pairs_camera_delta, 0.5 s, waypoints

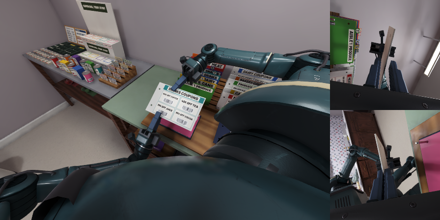R 41 -91 477, -70 71 0, 25 25 94, 2. L -25 22 464, 42 -90 12, -24 -24 -94, 18. Base. Head -35 49. Camera 514, 0 -66 -75

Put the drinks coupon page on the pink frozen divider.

R: position x=+0 y=-1 z=+0 grip=-2 | L: position x=+0 y=+0 z=+0 rotation rx=-0.1 ry=+0.0 rz=+0.0 grip=-18 | base forward=+0 left=+0 turn_left=+0.0 | head pan=+0.7 tilt=-0.2
